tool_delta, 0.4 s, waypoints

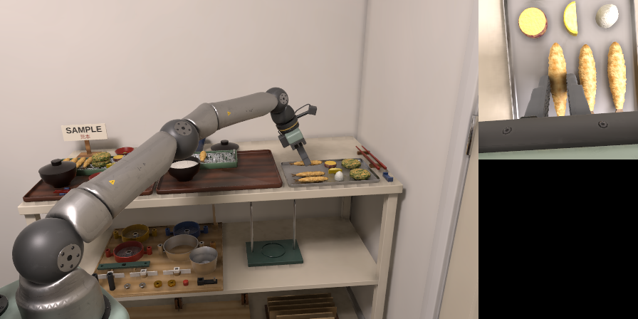R 197 470 1158, 44 90 2, 5 0 -100, 20. Base. Camera 1333, -1 37 93, 100 4 0

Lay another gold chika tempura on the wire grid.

R491497453505500490499 B500500500
